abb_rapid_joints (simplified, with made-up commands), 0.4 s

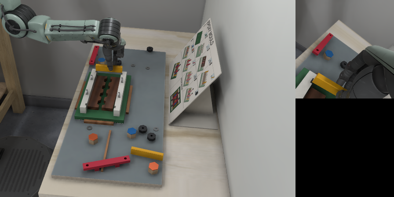R joints 13 20 81 39 -103 -89, 577 11 110, 0 2 -100, 11 99 2, 7, tips 19 41 149, 30 66 150, 8 68 150, -14 51 68. Torso joints 825. Base. Camera 681 -1146 892, 4 77 -64, 100 0 7
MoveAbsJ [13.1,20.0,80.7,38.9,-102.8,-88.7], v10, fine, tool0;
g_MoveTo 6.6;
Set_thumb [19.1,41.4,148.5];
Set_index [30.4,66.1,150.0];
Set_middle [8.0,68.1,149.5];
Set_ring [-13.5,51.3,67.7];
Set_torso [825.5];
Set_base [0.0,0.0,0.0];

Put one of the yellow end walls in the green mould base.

MoveAbsJ [13.5,19.5,80.9,39.5,-102.1,-88.3], v10, fine, tool0;
g_MoveTo 0.0;
Set_thumb [20.4,51.6,145.4];
Set_index [29.4,59.5,147.9];
Set_middle [7.8,64.0,147.6];
Set_ring [-13.5,50.9,67.9];
Set_base [0.1,0.0,0.0];
